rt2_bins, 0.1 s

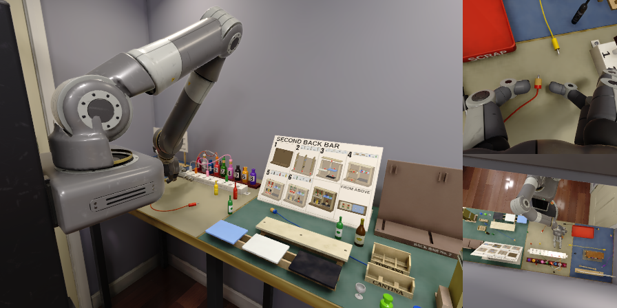R 420 364 892, 22 56 -80, 97 -22 11, 32, tips 0 -29 158, 30 119 162, 0 27 160, -30 124 157. Base. Camera -106 -501 1275, 73 64 -25, 66 -75 1

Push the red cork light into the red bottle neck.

0 128 128 122 126 128 126 206 128 130 128 128 128 128 128 126 128 128 128 128 128 128 128
